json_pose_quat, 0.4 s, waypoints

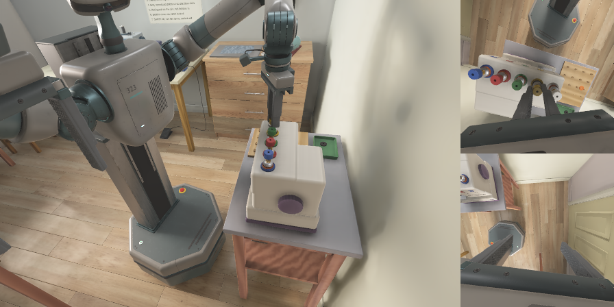R 404 -447 472, 0 0 -100, 0 -100 0, 128. L 548 77 297, 0 1 -100, -60 80 1, 24. Base. Camera 710 -507 693, -37 66 -66, 90 43 -7
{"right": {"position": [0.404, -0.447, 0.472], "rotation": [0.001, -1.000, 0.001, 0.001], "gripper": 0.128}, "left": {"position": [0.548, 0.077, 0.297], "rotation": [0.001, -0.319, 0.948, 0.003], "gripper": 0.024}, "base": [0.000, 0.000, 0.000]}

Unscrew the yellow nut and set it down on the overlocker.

{"left": {"position": [0.548, 0.077, 0.298], "rotation": [0.000, -0.636, 0.772, 0.004], "gripper": 0.039}}
